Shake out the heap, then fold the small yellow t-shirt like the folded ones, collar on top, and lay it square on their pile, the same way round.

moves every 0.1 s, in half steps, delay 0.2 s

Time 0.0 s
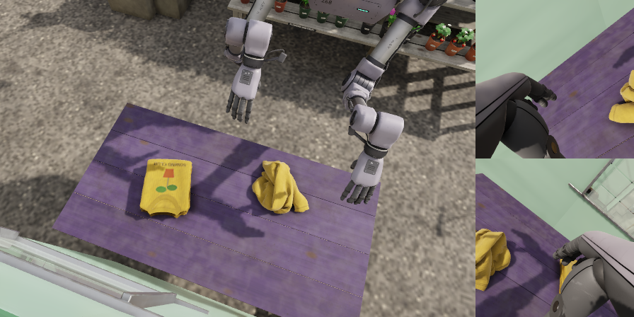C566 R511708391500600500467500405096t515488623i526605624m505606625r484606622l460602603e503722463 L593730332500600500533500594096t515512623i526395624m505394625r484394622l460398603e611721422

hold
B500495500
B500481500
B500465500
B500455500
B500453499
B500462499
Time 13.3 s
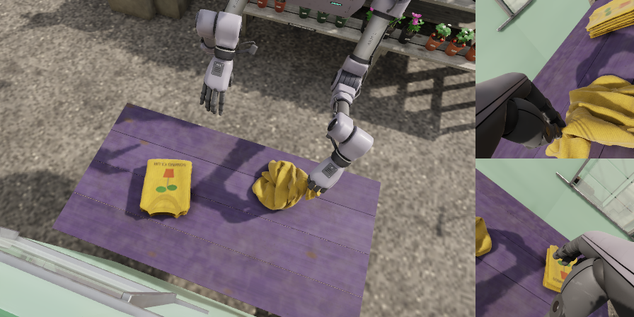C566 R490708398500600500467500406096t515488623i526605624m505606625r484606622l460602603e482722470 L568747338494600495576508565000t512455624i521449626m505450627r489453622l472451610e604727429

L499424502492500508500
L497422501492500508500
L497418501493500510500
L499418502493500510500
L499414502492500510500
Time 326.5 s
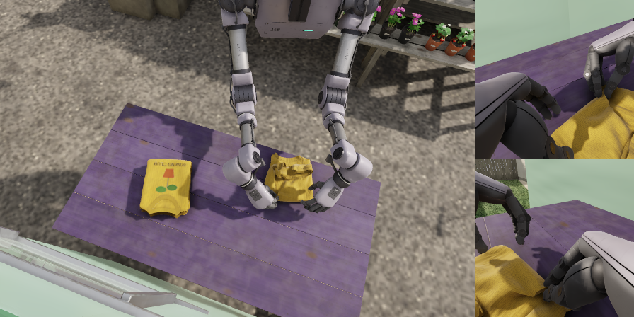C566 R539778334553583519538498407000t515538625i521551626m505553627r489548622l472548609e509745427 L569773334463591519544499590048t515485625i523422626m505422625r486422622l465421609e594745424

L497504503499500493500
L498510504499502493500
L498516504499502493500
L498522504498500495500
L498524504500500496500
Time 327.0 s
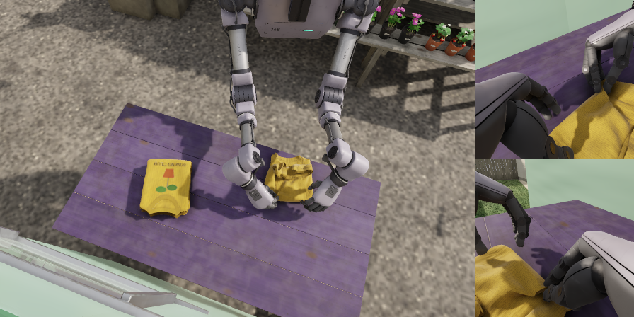C566 R539778334553583519538498407000t515538625i521551626m505553627r489548622l472548609e509745427 L569774334469594517545498589048t515485625i523422626m505422625r486422622l465421609e592745425

L499524502500500496500
L497518501500500496500
hold
hold
Lt499499499
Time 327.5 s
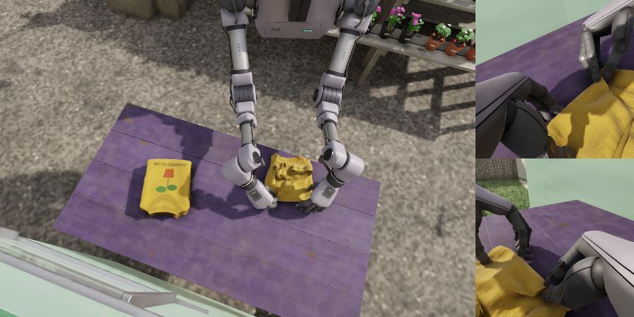C566 R539778334553583519538498407000t515538625i521551626m505553627r489548622l472548609e509745427 L569779335474595517545497589048t515485625i523422626m505422625r486422622l465421609e591746427

hold
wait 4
L503502499
hold
Lt500501501
hold
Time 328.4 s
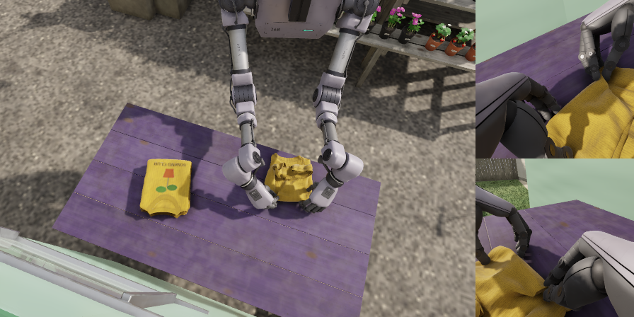C566 R539778334553583519538498407000t515538625i521551626m505553627r489548622l472548609e509745427 L569780335474595517545496589047t515484624i523422626m505422625r486422622l465421609e591746427

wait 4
L499502502
L499504502t500500499
hold
hold
Li500502499r500501500l500501500
Lt500496500i500505499m500504500r500505500l501504500
Lt500495501i500505500l501505500
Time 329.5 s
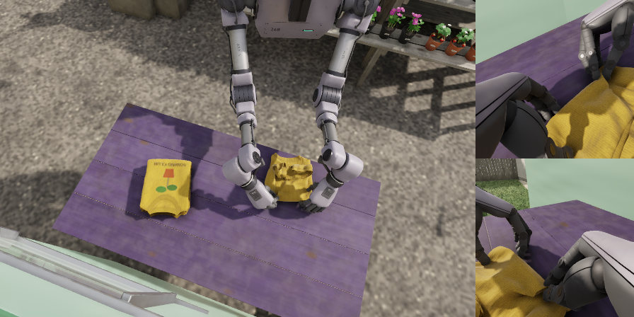C566 R539778334553583519538498407000t515538625i521551626m505553627r489548622l472548609e509745427 L569780335474595517545496589048t515484624i523422626m505422625r486422622l465421609e591746427

L498502499i500504500m500504500r501506500l501505500
L498504499t500496500i500504500m500504500r501506500l501505500
Lt500495500i500505500m500504501r501506500l501505500
L499502502m500504500r501506500l501505500
Lt499495500i500504500m500505500r501506500l501505500
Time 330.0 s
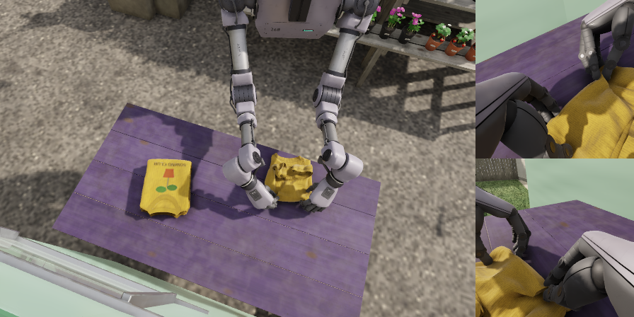C566 R539778334553583519538498407000t515538625i521551626m505553627r489548622l472548609e509745427 L569780334474595517545496589038t516481625i523429625m505427625r487430622l467428609e591746427

Lt499494500i500505500m500505500r501506500l501505500
Lt499494499m500505500r501506500l501505500
Lt500493499i500505500m500505500r501506500l501505500
L500504500t500493500i500505500m500505500r501506499l501505500
Li500505500m500505500r501506499l501505500
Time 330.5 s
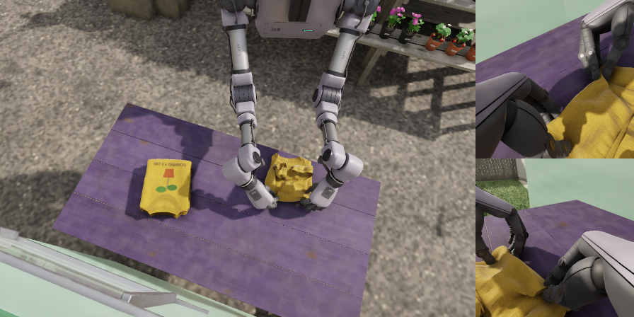C566 R539778334553583519538498407000t515538625i521551626m505553627r489548622l472548609e509745427 L569780335474595517545496589026t515476625i522435625m505434625r488439622l468436609e591746427

Lt500494500i499506500m500505500r501506500l501505500
Lt499498499i499506500m500505500l501505500
Li499506500m500505500r500505500l501505500
Li499507499m500505500r501506499l501505500
Li499507500m500505500l501506500
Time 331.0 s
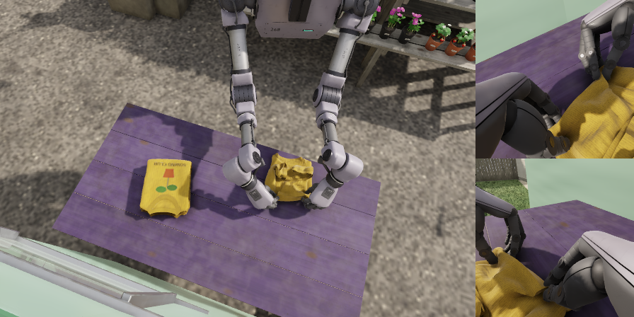C566 R539778334553583519538498407000t515538625i521551626m505553627r489548622l472548609e509745427 L569780335474595517545496589016t516473625i521442626m505442625r489447622l470444609e591746427

L499502502i499507499m500506500l501506500
Li499507499m500506500r500502500
L499504502i499507498m500506499
Lt501486497i499508497m500504498
Lt502470491i499515494m500507496
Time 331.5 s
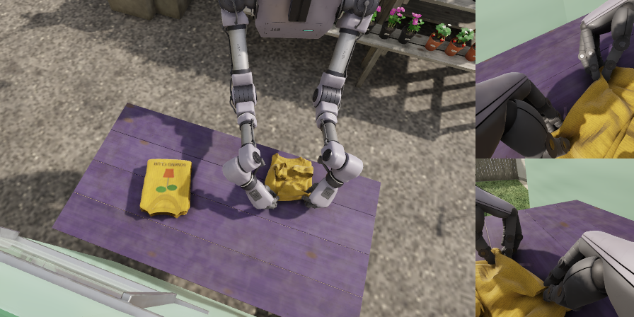C566 R539778334553583519538498407000t515538625i521551626m505553627r489548622l472548609e509745427 L569780335474595517545497589011t515474625i521448626m505449626r489453622l472451610e590746427

Lt504458481i498521489m500510493
Lt505460480i498523488m500511493
Lt505460480m500512493
Li498524488m500512494
Lt505460480i498525487m500513493
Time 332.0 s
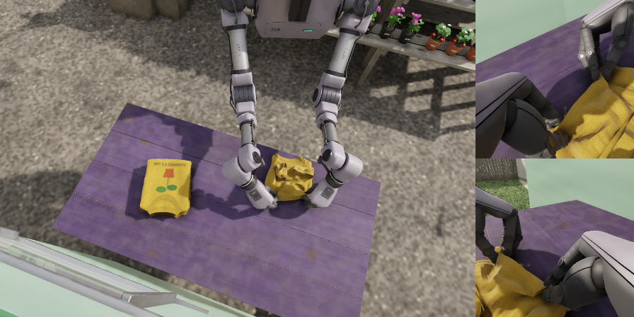C566 R539778334553583519538498407000t515538625i521551626m505553627r489548622l472548609e509745427 L569780335474595517545497589002t516468624i521450625m505450625r489453622l472452610e590746427

Li498525487
L499504502m500514493
hold
hold
Lt505459480
hold
hold
Lt505459479
Lm500514492
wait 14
R499494502 L501498503499500502500
R499486502 L501490503
R499480502499500502500 L501482503497500501500
R500476500 L502476501497500503500
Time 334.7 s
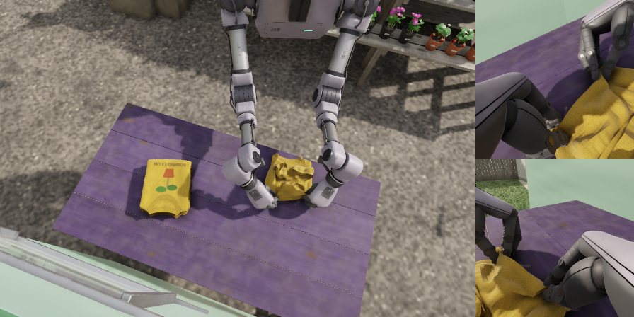C566 R539777334553583520538498407000t515538625i521551626m505553627r489548622l472548609e509745427 L569779335473595516545497589002t516467624i521450626m505451626r489453622l472452610e591746427

R500474500497500501500 L502474501
R501470503497498501500 L503472503498500504500
R501470503 L501468503498500504500
R499468502499500502500 L501468503498500504500
R499468502 L500468500498500504500
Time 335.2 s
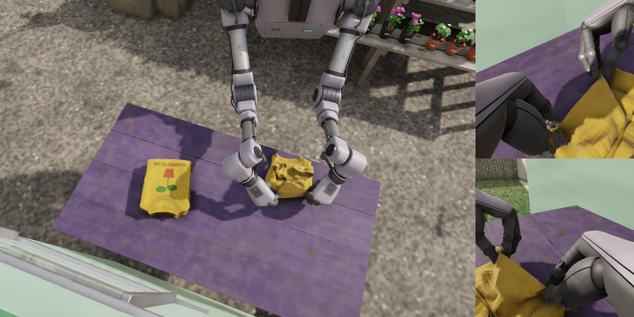C566 R539770334552584518538497408000t515538625i521551626m505553627r489548622l472548609e510744426 L569772335471595514544500590002t516467624i521450626m505451626r489453622l472452610e591747427

R501468503 L502468501
R500470504 L502468501501500503500
R498472504 L502470501498500504500
R498472504499500502500 L501472503
R500474504 L501476503499502502500
